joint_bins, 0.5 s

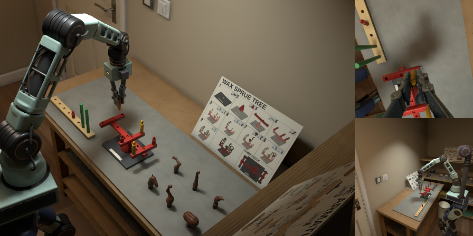R joints -13 29 20 98 -12 55 -61, 473 238 188, 0 0 -100, 99 15 0, 14. Torso joints 369. Base. Camera -68 -945 1164, 45 63 -63, 85 -53 8

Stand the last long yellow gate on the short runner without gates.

131 132 127 126 127 126 124 0 128 128 128 128
